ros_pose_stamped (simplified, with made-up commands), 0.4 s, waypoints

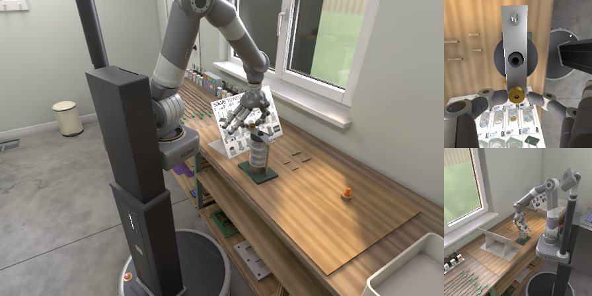R 419 -154 228, 0 0 -100, -92 40 0, 33, tips 0 -30 158, 30 125 157, 0 26 160, -30 124 157. Base. Camera -479 -742 780, 64 55 -53, 65 -76 0
pose: {position: {x: 0.4192, y: -0.1542, z: 0.2282}, orientation: {x: 0.548, y: -0.836, z: -0.001, w: 0.001}}
gripper: {position: 0.0328}
thumb: {thumb_x: 0.0000, thumb_y: -0.0298, thumb_z: 0.1579}
index: {index_x: 0.0303, index_y: 0.1249, index_z: 0.1568}
middle: {middle_x: 0.0000, middle_y: 0.0264, middle_z: 0.1597}
ring: {ring_x: -0.0303, ring_y: 0.1243, ring_z: 0.1572}
base: {forward: 0.0000, left: 0.0000, turn_left: 0.000}

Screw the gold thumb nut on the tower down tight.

pose: {position: {x: 0.4189, y: -0.1542, z: 0.2283}, orientation: {x: 0.583, y: -0.812, z: 0.000, w: 0.001}}
gripper: {position: 0.0236}
thumb: {thumb_x: 0.0000, thumb_y: -0.0247, thumb_z: 0.1579}
index: {index_x: 0.0303, index_y: 0.1249, index_z: 0.1570}
middle: {middle_x: 0.0000, middle_y: 0.0224, middle_z: 0.1597}
ring: {ring_x: -0.0303, ring_y: 0.1240, ring_z: 0.1576}
